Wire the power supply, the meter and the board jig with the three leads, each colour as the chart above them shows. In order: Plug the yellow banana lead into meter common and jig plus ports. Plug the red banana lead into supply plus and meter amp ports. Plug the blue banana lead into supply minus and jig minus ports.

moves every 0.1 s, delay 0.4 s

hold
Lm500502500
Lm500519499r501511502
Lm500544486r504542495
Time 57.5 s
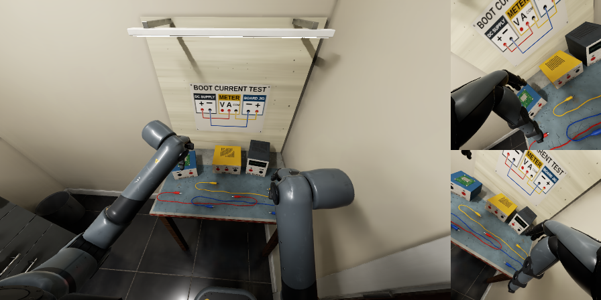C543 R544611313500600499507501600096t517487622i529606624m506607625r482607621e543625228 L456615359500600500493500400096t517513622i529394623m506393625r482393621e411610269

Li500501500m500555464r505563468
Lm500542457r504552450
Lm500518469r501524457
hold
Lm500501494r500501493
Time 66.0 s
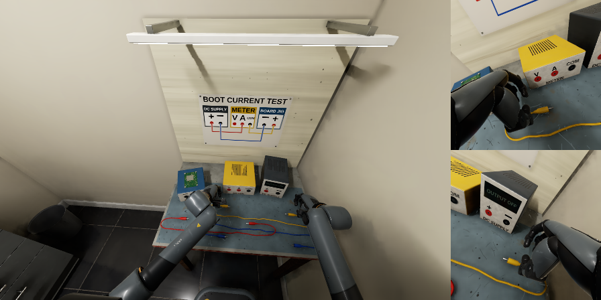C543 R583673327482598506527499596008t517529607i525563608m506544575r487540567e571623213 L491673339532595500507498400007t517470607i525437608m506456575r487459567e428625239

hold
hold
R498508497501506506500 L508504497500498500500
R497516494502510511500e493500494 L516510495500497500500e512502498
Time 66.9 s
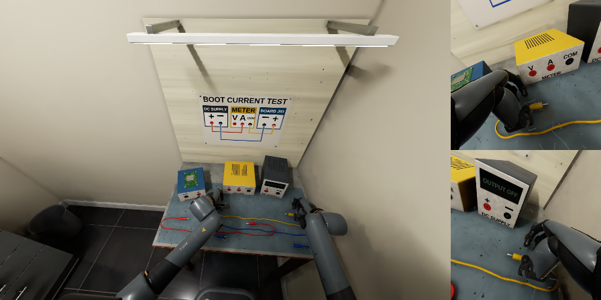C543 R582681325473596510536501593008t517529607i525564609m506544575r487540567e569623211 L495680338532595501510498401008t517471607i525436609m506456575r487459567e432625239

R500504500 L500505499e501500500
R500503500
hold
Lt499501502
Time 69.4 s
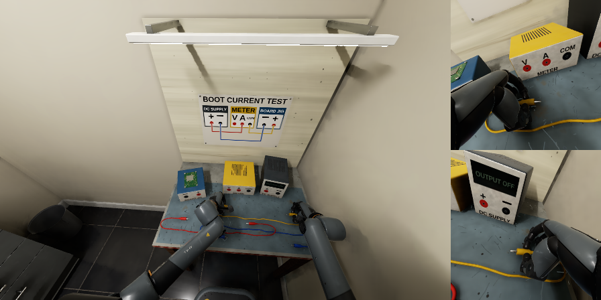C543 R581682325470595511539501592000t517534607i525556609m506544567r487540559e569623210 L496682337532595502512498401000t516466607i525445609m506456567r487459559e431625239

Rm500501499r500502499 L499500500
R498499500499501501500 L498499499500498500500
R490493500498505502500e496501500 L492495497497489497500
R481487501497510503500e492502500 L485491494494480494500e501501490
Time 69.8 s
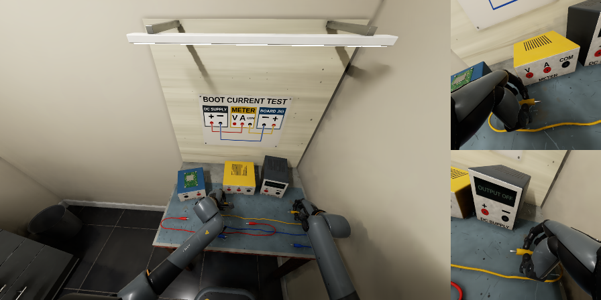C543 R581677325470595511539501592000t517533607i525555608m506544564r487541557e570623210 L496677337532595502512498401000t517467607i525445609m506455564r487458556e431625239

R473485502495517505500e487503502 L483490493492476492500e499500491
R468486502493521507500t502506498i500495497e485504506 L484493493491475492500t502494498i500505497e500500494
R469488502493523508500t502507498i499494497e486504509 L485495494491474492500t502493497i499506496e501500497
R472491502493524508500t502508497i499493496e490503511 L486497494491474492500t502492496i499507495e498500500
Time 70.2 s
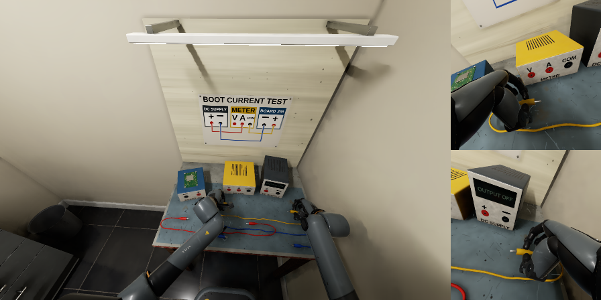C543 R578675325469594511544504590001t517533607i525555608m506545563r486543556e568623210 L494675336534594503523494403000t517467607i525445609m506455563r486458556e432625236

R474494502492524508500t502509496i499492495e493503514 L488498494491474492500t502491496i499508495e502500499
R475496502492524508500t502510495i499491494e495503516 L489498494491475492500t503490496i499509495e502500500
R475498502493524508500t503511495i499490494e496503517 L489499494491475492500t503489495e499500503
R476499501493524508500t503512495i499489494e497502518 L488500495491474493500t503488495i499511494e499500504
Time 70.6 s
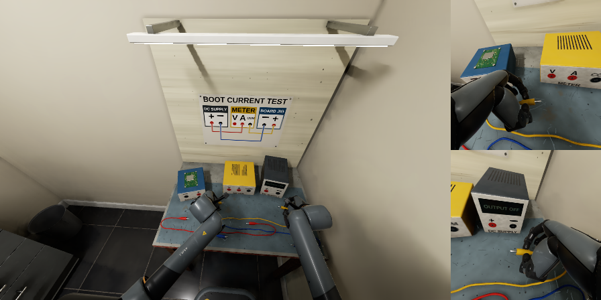C543 R565669326463592513568518571000t517534607i525555608m506545563r486543556e562624213 L488672333544590506556478420000t517467607i525445609m506455563r486458556e432625234

R476502501492524509500e497502519 L488501495491474493500e498500505
R476503502492523509500e496501520 L489501495492475492500e502500502
R476505502492523508500e495501521 L489502495491475492500t503490496i499509495e502500502
R476506502492524508500e495500521 L489503494491474492500t503491496e499500504
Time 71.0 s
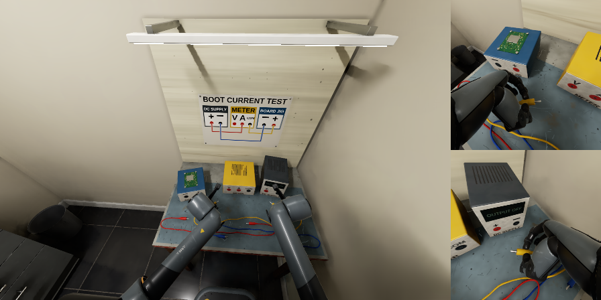C543 R554668327458589517586533539000t517534607i525555608m506545563r486543556e560626220 L482671331551585513578460451000t517466607i525445609m506455563r486458556e431625235

R476509502492524508500e494500521 L489503495491474493500t503492496i499507496e499500503
R475511503493523508500e494499520 L489504496491475492500t503491496i499508496e500500503
R476513504494521507500e497498519 L489506496491475492500t503490495i499509495e502500501
R479515504494518506500e498498518 L487507496491475492500t503493497i500506497e508501498
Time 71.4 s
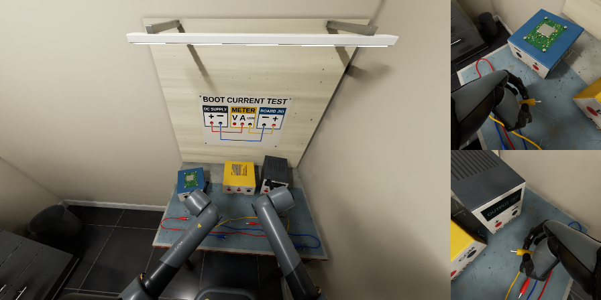C543 R543669328454586523588547503000t517534607i525555609m506545563r486543556e558626229 L478672329554581523584447489000t516466607i525445609m506455563r486458556e431625236

R484514503495513505500e495499514 L487509496492477493500t503492496i499507496e513502496
R487511503497509504500 L489510497493480494500t503493497i500506497e513502496
R493506502499505502500t502510496i499490495 L493506498496488497500t503492496i500507496
Rt501507497i499493496 Lt502494497i499505497
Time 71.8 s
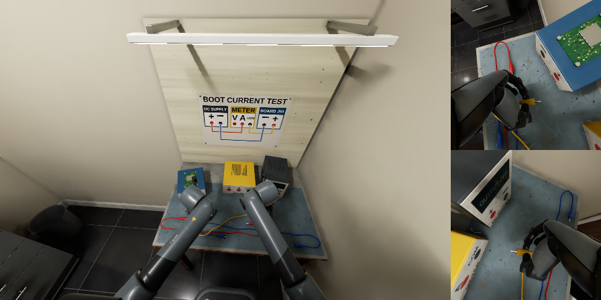C543 R533674330454583530578554469000t517534607i525555609m506545563r486543556e556626237 L473674327553578534573438528000t517466607i525445609m506455563r486458556e433625236

Rt501506498i499494497 L499500500
L500500500500500500500
R500500501 L500500502
R499499508500501500500 L500499508500501500500
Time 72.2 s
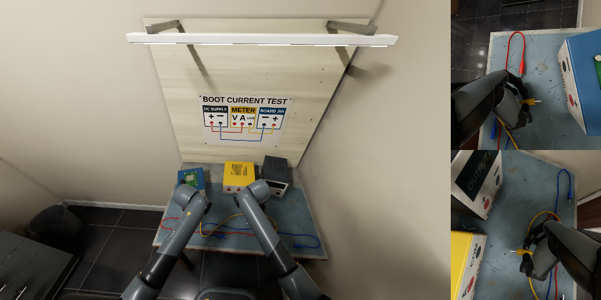C543 R528678331454583532571556458000t516534608i525555609m506545563r486543556e554625239 L469677327549577540559437550000t517466607i525445609m506455563r486458556e437626234

R498497515499502500500 L499498515500502500500
R498496520499502500500 L498498519499502500500
R500497521499502500500 L498498521499502500500
R500498519 L498499519
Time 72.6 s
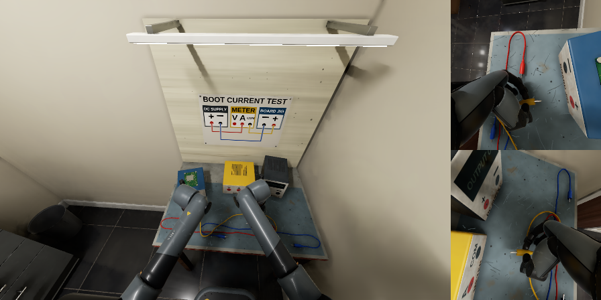C543 R528678331454583532571556458000t516534608i525555609m506545563r486543556e553625241 L468677327549577540559437550000t517466607i525445609m506455563r486458556e437626236

R500499516 L497499515
R501499511 L498499510
R501499506 L499499506
R501499505 L499499505
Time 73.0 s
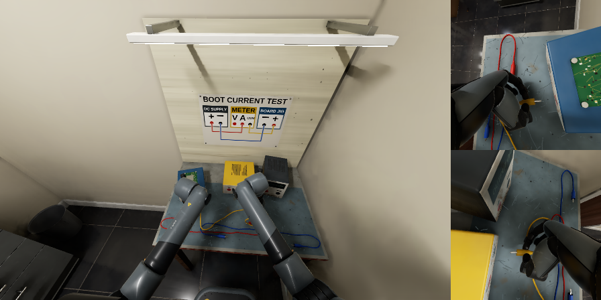C543 R528677339455583532570556455000t516534608i525555609m506545563r486543556e552623249 L468676335551578537561437549000t517466607i525445609m506455563r486458556e437625244

R501500505 L499500504
R500500505 L499500505
R500500505 L498500505
hold
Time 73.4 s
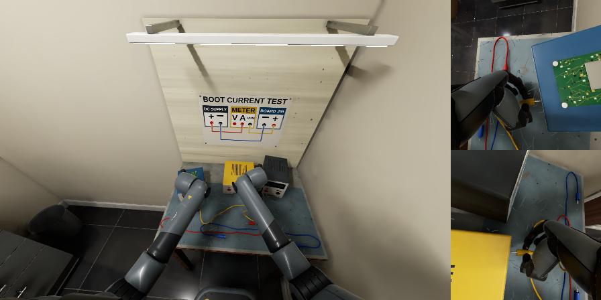C543 R528677344455583532570556455000t516534608i525555609m506545563r486543556e551622253 L467676340551578537561437548000t517466607i525445609m506455563r486458556e438625248

Rt503507497i500493496 Lt503493497i499507497
R500500502t503508496i499492495 L500500502t503492497i499508496
Rt503509496i499491495 Lt503491496i499509495
Rt503510495i499490494 Lt504489495i499510494
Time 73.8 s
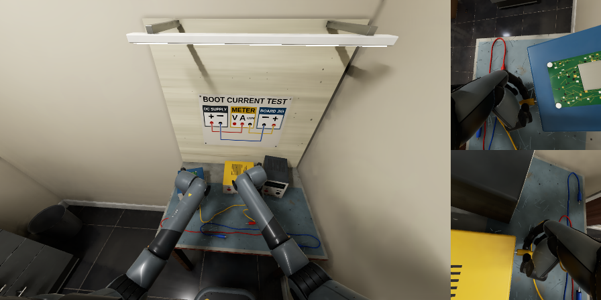C543 R528677346455583532570556455000t515534608i525555609m506545563r486543556e551621255 L466676342551578537561437549000t516466607i525445609m506455563r486458556e438625249

Rt503512495i499489493 Li499511494
Rt504514493i499486491 Lt504486493i499513492
R500500501500501500500t505519489i499482487 Lt506480489i499518488
Rt506520489i499481486 Li499518487
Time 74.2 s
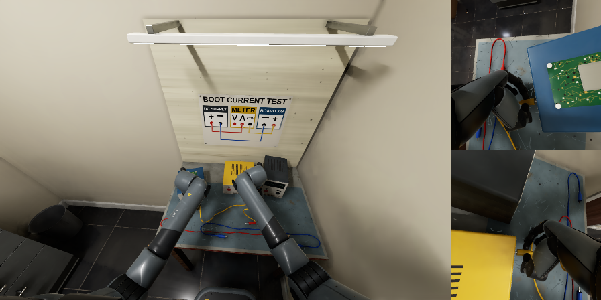C543 R528677346455583532570556455000t515534608i525555609m506545563r486543556e551621255 L466676342551578538561437549000t516466607i525445609m506455563r486458556e438625249

Lt506479488i499519487
L500500502500499500500
R500500502
L500500503
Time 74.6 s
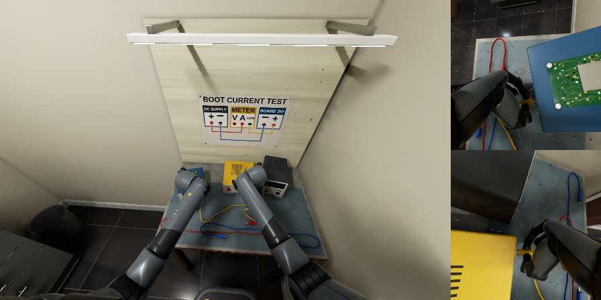C543 R528677346455583533570556455000t515535607i525555609m506545563r486543556e551621255 L466676342551578538561437548000t516466607i525445609m506455563r486458556e438625249

R500500504 L500499504
R500500506 L499499506
R500500508 L499500508e496498507
R500500509499501500500 L499500509
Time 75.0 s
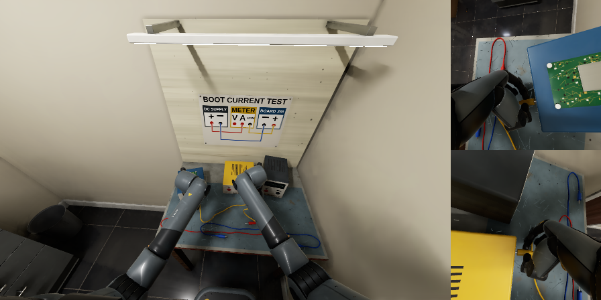C543 R528677346455583533570556455000t515535608i525555609m506545563r486543556e551621255 L466676342550578538560437549000t516465607i525445610m506455563r486458556e438625249

R499499509498504500500e500495512 L499499509498497499500
R499498510497506500500e503494515 L499498510496495499500
R501500511499501500500e509495511 L499499511499499500500
R502501511503495500500e512498504 L498501512504504501500
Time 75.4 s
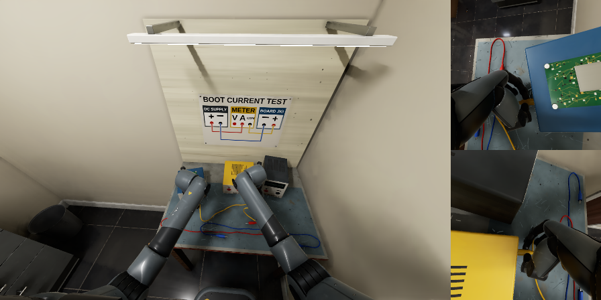C543 R528677348455583533570555454000t514536607i525555609m506545563r486543556e550620257 L466677343550578538560437549000t516465607i525445610m506455563r486458556e437624252

R502501510505492500500 L496501511506507501500
R502501509505492500500 L497501509506507501500
R501500508502498500500 L497501509502502501500
R500499509498505500500 L499500510497496499500
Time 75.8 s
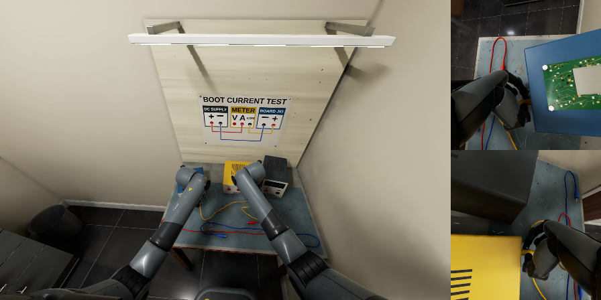C543 R528677350456584532568554451000t512537607i525555610m506545563r486543556e553619261 L466676345550578537559438552000t515464607i525445610m506455563r486458556e437624254

R499499509495507500500 L499499510495493499500t509480488i499520486
R498499509496506500500 L500499510496494499500t506481489
R499499508500501500500 L499500510500499500500
R501500508503496500500i498479485 L498500509503504501500
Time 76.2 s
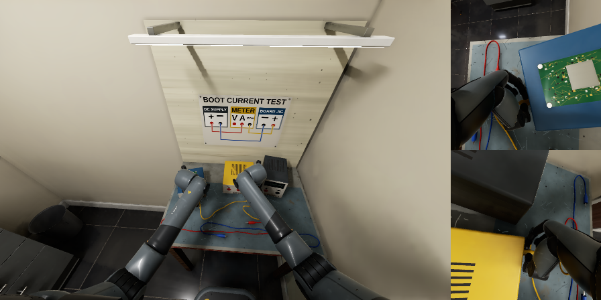C543 R528677351454583533571556457000t512537607i525555610m506545563r486543556e554619261 L466677346551577538562437546000t514464607i525445610m506455563r486458556e437624255

hold
hold
R501500505 L499500505501501500500
R500500501 L500500502
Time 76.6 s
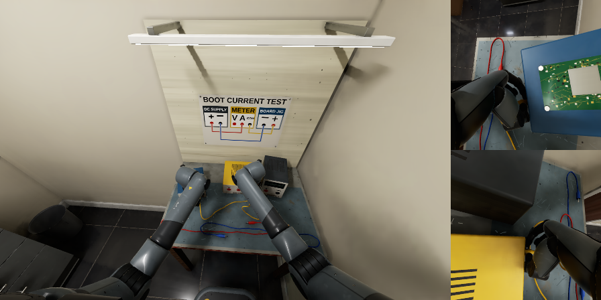C543 R528677351456584532568555452000t512537607i525556610m506545563r486543556e553619262 L466677346550578537559438552000t512463607i525445610m506455563r486458556e438624255

R500500499 L501500500
R500500497500499500500 L501500498
L501500498
Rt508515491i499483487
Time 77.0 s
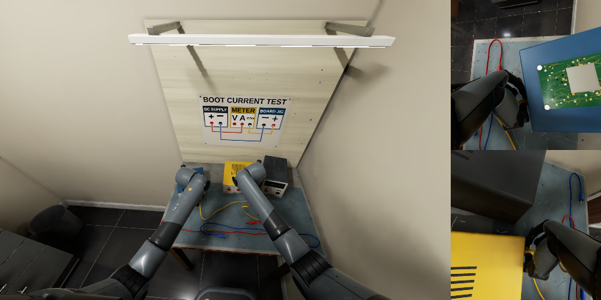C543 R528677350455583533569555454000t512537607i525555610m506545563r486543556e554619260 L466676346550578538560437549000t513463607i525445610m506455563r486458556e438624254

L501500498500500500500
Rt508517490i499482486
Rt506514492i499485489 Lt506486492i499516489
Rt502505498i499494497 Lt502495498i500506497
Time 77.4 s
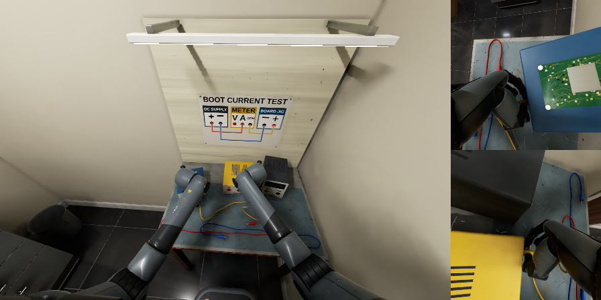C543 R528677349455583533570555454000t513536607i525555610m506545563r486543556e554620258 L466676344550578538560437549000t513464607i525445610m506455563r486458556e438624252

R500500498t500499500i500501500 Lt500501500i500499500
Rt500499500 L501500499t500501500
Rt500498500i500502500 Lt500502500i500498500
Rt500498500i500503500 Lt500502500i500498500
Rt501495500i501507500m500499502r500499502 Lt501505500i501493500m500500502r500501502
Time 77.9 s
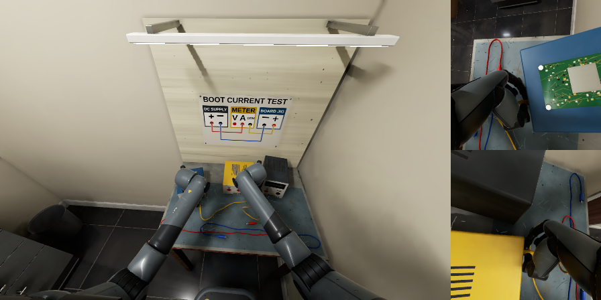C543 R528677349455583533570555454000t513536607i525555610m506545563r486543556e554620258 L466676344550578538560437549000t513465607i525445610m506455563r486458556e438624251

Rt503492501i501509499m500499505r500499505 Lt503508500i501491499m500501506r500501505
Rt504494500i501505499m500500506r500499505 Lt503504500i501494499m500502507r500501505
Rt503499500m500500506r500499505 Lt502501500i500498499m500501507r500501506
R500498500m500500506r500499505 L500498499t501498500i500501500m500500506r500501505
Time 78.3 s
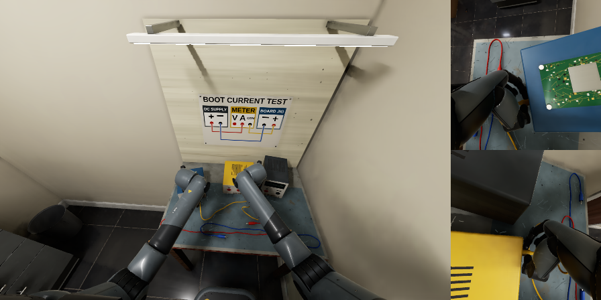C543 R528677349455583533570555454002t513533607i525558610m506545563r486543556e554620258 L466676344550578538560437549002t513467607i525442610m506455563r486458556e438624252

R500490497501497499500t501502500m500499505r500499504 L499490497501503501500t501499500r500501504
R501481493502493498500i500499500r500499503 L497482495502507502500r500500503
R502478488504485496500e517505488 L494479493505514504500
R503479485507477494500e534503487 L492481491508522507500
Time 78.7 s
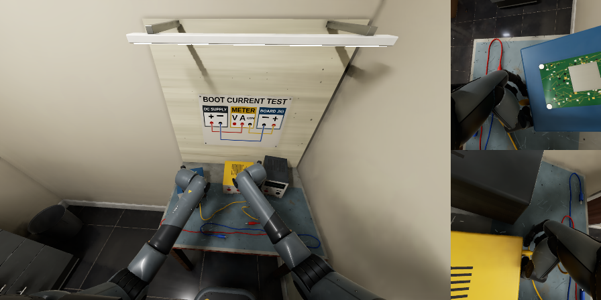C543 R528677348455583533570555454010t517528608i526564609m506544570r487541562e554620258 L466676344550578538560437549009t516472607i526435609m506457571r487459563e438624252

R503484484508474493500r500500501 L490485491509526508500
R504489484508473493500 L489490492509526508500e468494488
R504493485508472493500 L488494492508526508500e466493488
R503495487508474493500 L487496492508526507500e468491486
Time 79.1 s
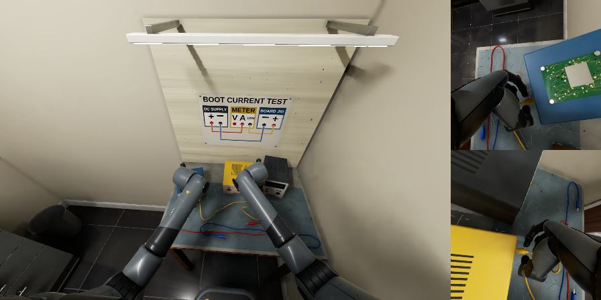C543 R529669345454584529578554469008t517529608i525564609m506543574r487540566e562621253 L464669342552578534570438535008t517471607i525436609m506456574r487460567e432624248

R502497492505484496500e514499488 L487497492509526507500e469489485
R501499497 L487499492509526508500e469487485
L487501492509526508500e469485485
L486502493509526507500e470483485
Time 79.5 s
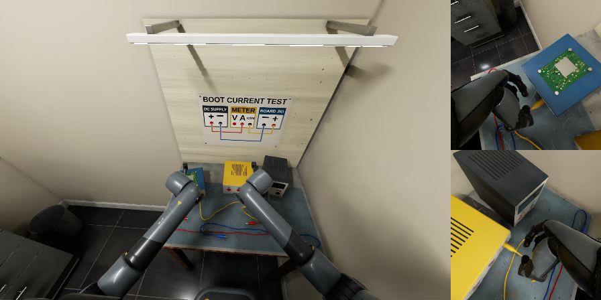C543 R530664338453586521588546511008t517529608i525563609m506543574r487540567e575621246 L459665338554581523584446496008t517471607i525436609m506456574r487459567e418621243

L486504492509526507500e471481486
L487505491509526508500e472480486
L487506491509525508500e474478488
L486508491509525507500
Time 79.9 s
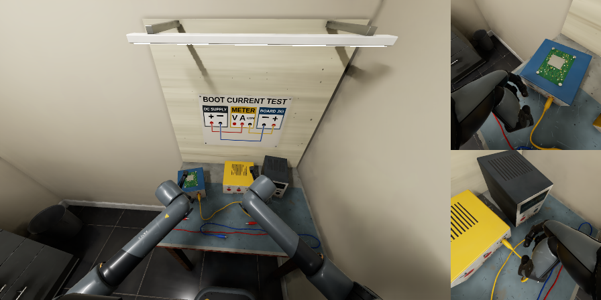C543 R531664337453586519588543520008t517529608i525563609m506543574r487540567e576621244 L454665334551585513580459456008t517471607i525436609m506456574r487459567e404615236

L485510491509526507500
L485512491509526508500
L485515490509525507500
L485518490508523507500
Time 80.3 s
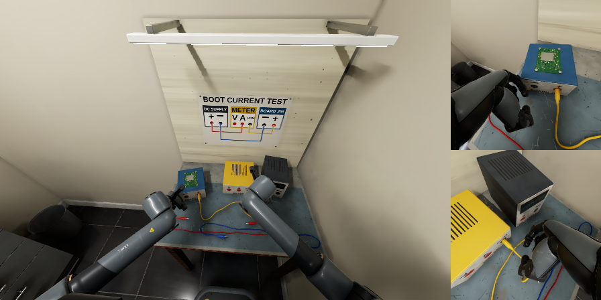C543 R531664337453586519588544520008t517529608i525563609m506543574r487540567e575621244 L448668330544589506560475424008t517471607i525436609m506456574r487459567e393605231

L487518491506518505500
L490515494504512503500
L495509496
L499503498501501500500
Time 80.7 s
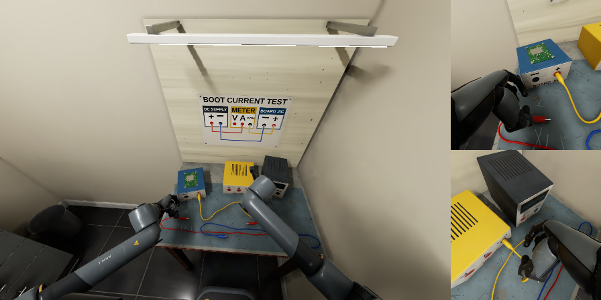C543 R531664337453586519588544520008t517529608i525563609m506543574r487540567e575621244 L441674326535594502528492404008t517471607i525436609m506456574r487459567e386597228

hold
L500500500
hold
R499501499500498500500
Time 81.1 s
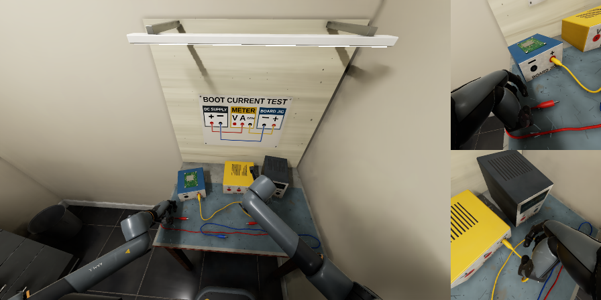C543 R531664337453586519588543520008t517529608i525563609m506543574r487540567e576621244 L437679323531595502513498401008t517471607i525436609m506456574r487459567e385596227

R498503497500495500500e500502494
R497506494501490501500e498504488
R496509491502484502500e498505481
R495510489504480502500e497505476
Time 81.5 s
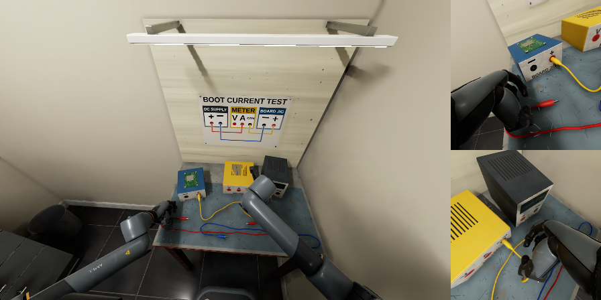C543 R530664337453586519588544521008t517529608i525563609m506543574r487540567e576621244 L437679323532595503513498401008t517471607i525436609m506456574r487459567e385596227

R496511486505477501500e496504471
R498511485507474499500e495504467
R500511483510472497500e494503464
R504510482512473496500e494501462
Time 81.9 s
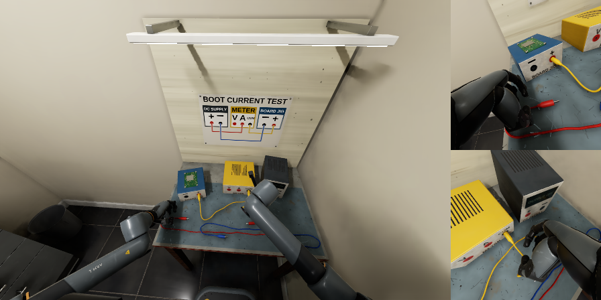C543 R528668333448585510580544541008t517529608i525563609m506543574r487540567e575623237 L437679323532595503513498401008t517471607i525436609m506456574r487459567e385596227

R506508482512474494500e493499463
R509507483512476492500e492497465
R511506484512478490500e492496468
R511505485512481490500e493495471
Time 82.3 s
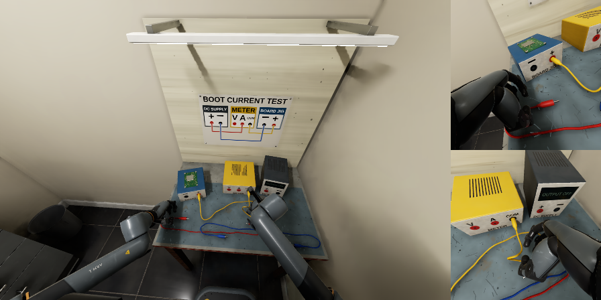C543 R529672325449586501558534574008t517529608i525563609m506543574r487540567e572624222 L437679323532595503513498401008t517471607i525436609m506456574r487459567e385596227

R510503488510485491500e494495476
R509503490508489492500e495496482
R507502493505493495500e496497488
R504501497502496497500e498499494
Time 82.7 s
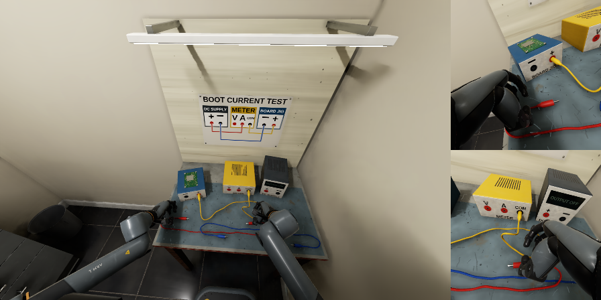C543 R534675318461592501532512594008t517529608i525563609m506543574r487540567e569622208 L437679323532595503513498401008t517471607i525436609m506456574r487459567e385596227

R501500500501499499500
hold
hold
R491506500 L511501498500499500500
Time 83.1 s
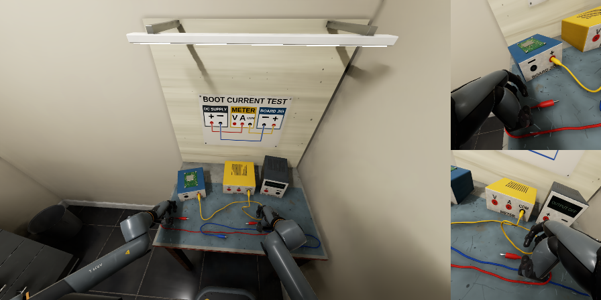C543 R537676316469595505521502598008t517529608i525563609m506543574r487540567e567621203 L437679324532595503513498401008t517471607i525436609m506456574r487459567e385596227

R484512500 L522504496500497500500
R486517500 L523509495499495500500e517519495
R493519500e500501505 L518512496499495500500e517518495
R497516500e507501506 L510512499500497501500e514514496
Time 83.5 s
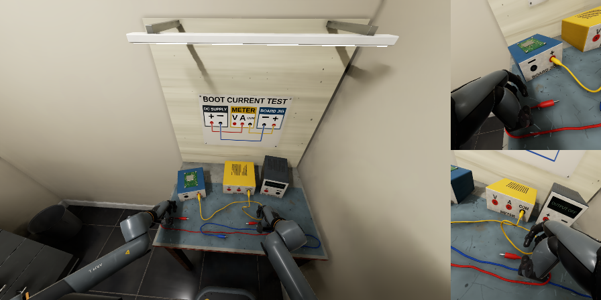C543 R536677316469595505521502598008t517529608i525563609m506543574r487540567e566621203 L439679323532595503514498401008t517471607i525436609m506456574r487459567e386597227

R500512500e508500505 L504511499e508508498
R501507500e504500503 L501507500e504503500
R500505500e501500501 L499505500e502502500
Le501501499
